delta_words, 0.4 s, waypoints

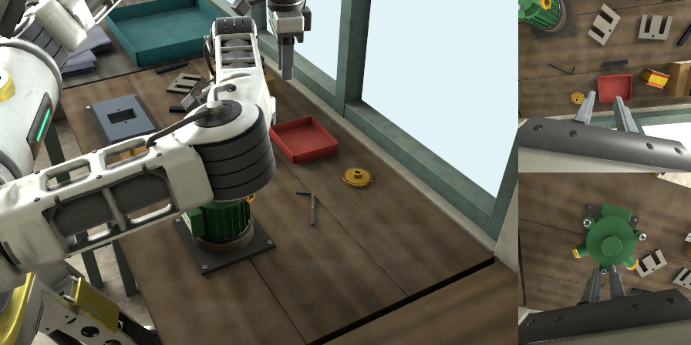R -45 521 730, 0 100 0, -81 0 59, 15. L 36 463 938, 0 100 0, -12 0 99, 34. Base. Camera 679, -2 60 80, 100 3 0

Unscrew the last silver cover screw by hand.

R near 2 cw 55 L near 1 tipaway 0 B500500500
